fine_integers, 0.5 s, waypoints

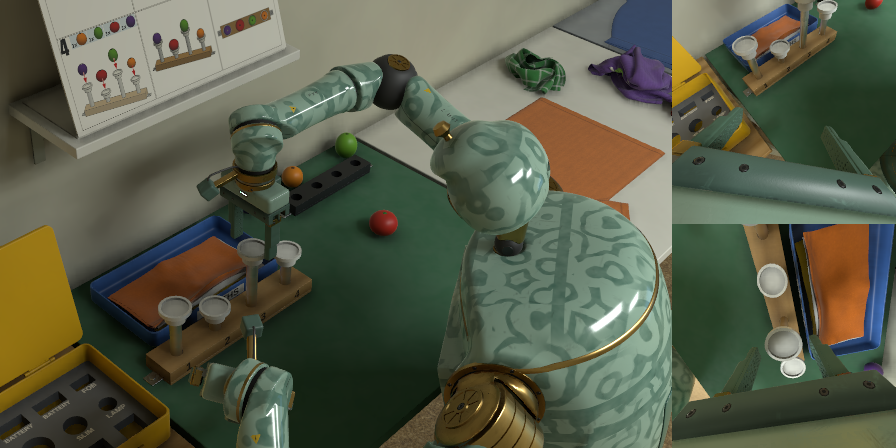R 535 -163 165, -1 0 -100, 88 -47 0, 68. L 469 122 133, 34 -65 -68, -94 -22 -26, 110. Base. Camera 172 1055 1172, 15 -78 -60, -97 -24 7
53477,-16293,16464,-26915,-16169,85,6793,46918,12166,13284,19829,-17541,10812,10960,0,0,0

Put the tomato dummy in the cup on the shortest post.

53550,-16274,18771,-26909,-16179,111,6793,46923,12166,13253,19830,-17537,10804,11000,-6,-6,-3
